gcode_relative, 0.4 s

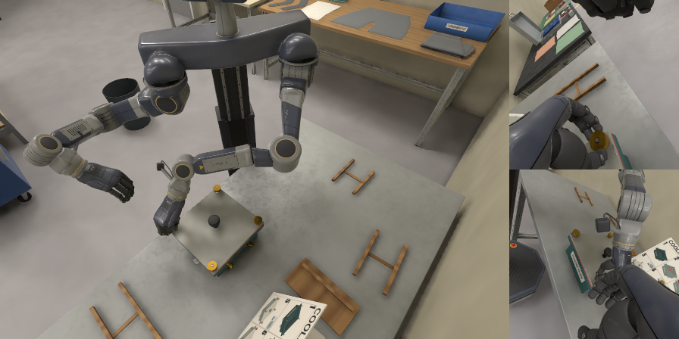R 267 -435 242, 0 -1 -100, 26 97 -1, 40, tips 15 19 124, 21 74 126, 4 74 125, -13 75 122, -28 76 109. L 360 -306 124, 0 0 -100, -63 77 0, 19, tips 15 -30 124, 24 -66 126, 6 -61 124, -10 -41 57, -22 -41 51. Base. Camera 855 -88 916, -64 10 -76, 22 97 -5

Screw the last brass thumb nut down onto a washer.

T1 G91 G1 X0.3 Y0.2 Z0.0 A0.0 B0.0 C0.0 S39.8
T2 G91 G1 X-3.0 Y-2.6 Z0.1 A0.0 B-0.3 C-3.4 S4.3
T2 M100 (ring) 0.1 -1.1 -0.9
